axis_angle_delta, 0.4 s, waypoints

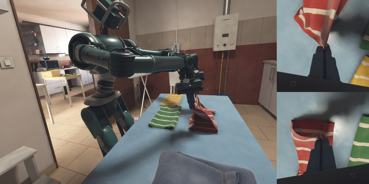R 546 -106 922, 17 1 -99, -95 -26 -17, 2. L 561 141 924, 17 1 -98, -98 1 -17, 2. Base. Camera 574 -763 1172, -40 88 -25, 91 40 -8

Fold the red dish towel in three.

right position: 0.9 -0.4 3.6; rotation: 0.15 -0.65 -0.75 4.4; gripper: 0.0
left position: 0.5 -0.3 3.6; rotation: -0.01 -1.00 0.08 2.9; gripper: 0.0
base: 0.0 0.0 0.0
